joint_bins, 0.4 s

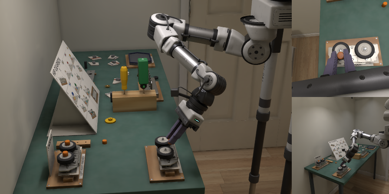R joints 17 102 -101 136 56 -88 -65, 588 271 117, 59 9 -80, 15 -99 0, 17. Torso joints 648. Base. Camera 750 1412 781, -6 -91 -41, -100 8 -1

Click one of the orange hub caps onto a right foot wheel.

127 127 127 130 126 128 129 0 128 128 128 128
